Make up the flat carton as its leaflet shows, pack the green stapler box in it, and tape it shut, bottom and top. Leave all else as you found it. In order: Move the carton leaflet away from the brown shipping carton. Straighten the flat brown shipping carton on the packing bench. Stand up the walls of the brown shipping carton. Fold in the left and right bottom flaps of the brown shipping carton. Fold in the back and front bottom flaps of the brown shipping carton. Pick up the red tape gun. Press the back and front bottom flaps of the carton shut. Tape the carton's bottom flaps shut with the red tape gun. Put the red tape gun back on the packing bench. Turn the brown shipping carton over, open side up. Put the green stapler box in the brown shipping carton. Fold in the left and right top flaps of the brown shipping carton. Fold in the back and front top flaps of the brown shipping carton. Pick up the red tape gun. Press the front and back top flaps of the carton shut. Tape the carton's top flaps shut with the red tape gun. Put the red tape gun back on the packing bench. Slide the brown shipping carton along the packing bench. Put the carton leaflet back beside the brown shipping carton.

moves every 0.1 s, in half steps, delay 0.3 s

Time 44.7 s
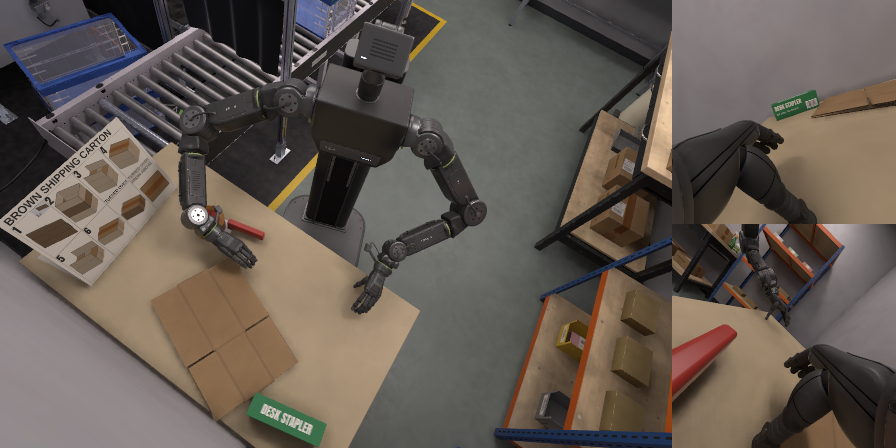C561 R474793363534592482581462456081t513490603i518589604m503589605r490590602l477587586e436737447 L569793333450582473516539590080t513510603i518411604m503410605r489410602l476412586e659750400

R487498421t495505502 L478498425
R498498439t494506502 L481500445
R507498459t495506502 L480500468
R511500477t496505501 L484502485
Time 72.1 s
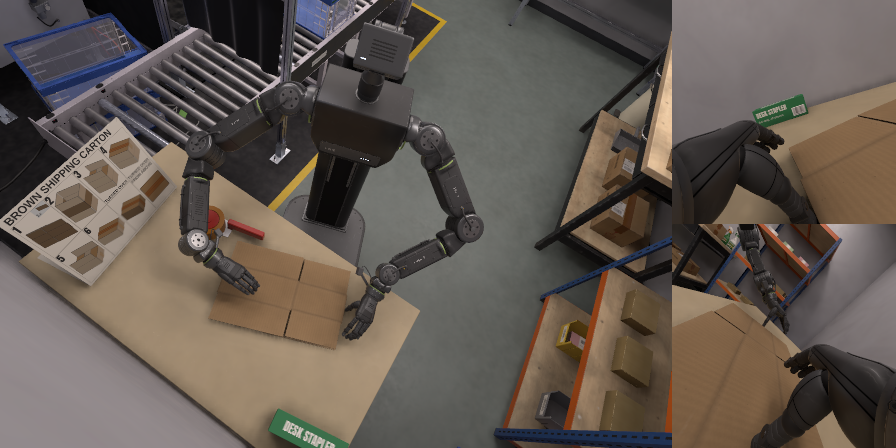C561 R478788342533593482582462456081t513490603i518589604m503589605r490590602l477587586e443741430 L561794314450583474516539591080t514510602i517413605m503410605r489410602l476412586e649743382

Lt496501499
Lt498502500
Lt497501499
Lt500502499
Lt498501499
hold
Lt497501499
Lt500501500
Lt496501500
Lt497501500
hold
Lt497501499
Lt498501499
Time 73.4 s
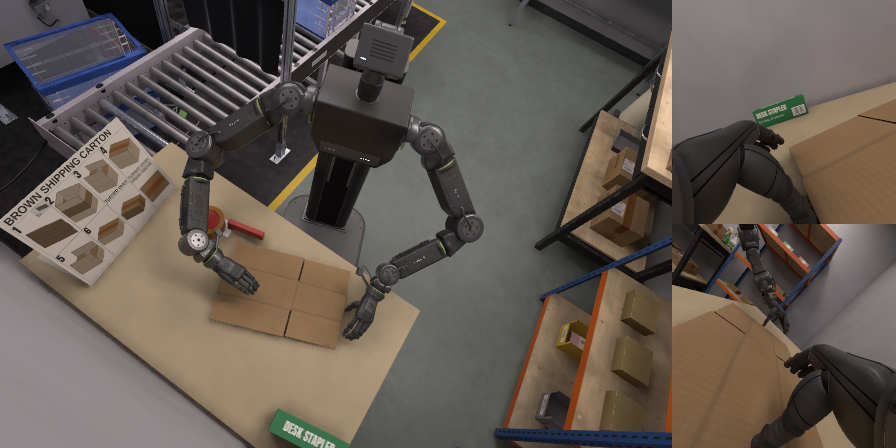C561 R478788342533593482582462456081t513490603i518589604m503589605r490590602l477587586e443741430 L561794314450583474516539591080t513510603i517412605m503410605r489410602l476412586e649743382

Lt497501499
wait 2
Lt499501500
Lt497500500
hold
Lt498500499
Lt497500499
Lt498500499
Lt497500500
hold
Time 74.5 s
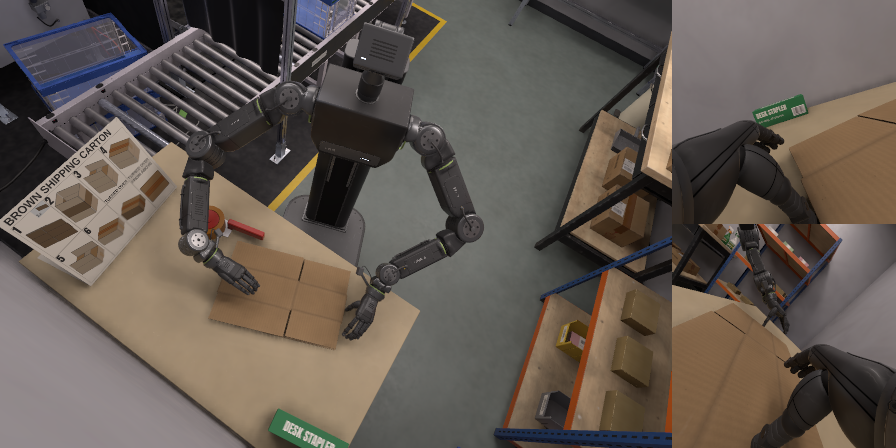C561 R478788342533593482582462456081t513490603i518589604m503589605r490590602l477587586e443741430 L561794315450583474516539591080t513510603i517412605m503410605r489410602l476412586e649743382

hold
Lt499500500
Lt497500500
hold
Lt498500500
Lt497500499
Lt496500499
Lt497500499
Lt498499500
Lt497499500
